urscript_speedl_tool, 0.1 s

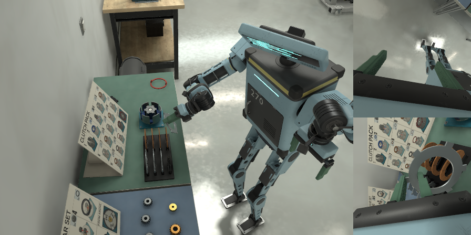R -56 1002 955, -83 55 -9, 42 73 54, 26. L 405 772 553, 0 100 0, -43 0 90, 110. Base. Camera 1217, -1 71 70, 100 1 0

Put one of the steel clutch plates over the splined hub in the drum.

speedl(in_tool([0.133, 0.073, 0.080, -0.64, -0.34, 0.02]), a=5) # right
rq_move(226) # right
speedl(in_tool([0.000, 0.000, 0.000, 0.00, 0.00, 0.00]), a=5) # left
rq_move(0) # left
set_base([0.000, 0.000, 0.00])
